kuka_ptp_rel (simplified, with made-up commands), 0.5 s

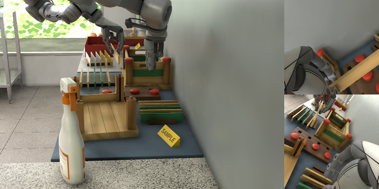R joints 50 60 -67 106 86 -42 -23, 604 -199 1003, 0 2 -100, 32 95 2, 13, tips 16 36 134, 26 65 135, 6 65 135, -11 44 71. L joints 27 40 -60 123 5 -80 69, 545 127 989, 7 -1 -100, -99 11 -7, 2, tips 17 -42 134, 25 -60 135, 6 -60 135, -11 -46 61. Torso joints 910. Base. Camera 229 -1400 1336, 26 91 -33, 96 -27 1

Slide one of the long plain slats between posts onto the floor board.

R: PTP_REL {A1 -4.60, A2 2.45, A3 0.46, A4 -5.36, A5 2.89, A6 3.13, A7 -6.44}
R: GRIP(13.3)
L: PTP_REL {A1 4.08, A2 -14.17, A3 -6.26, A4 -4.70, A5 -4.77, A6 -9.77, A7 3.44}
L: GRIP(0.3)
L: SET_thumb({thumb_x 0.0, thumb_y 1.0, thumb_z 1.0})
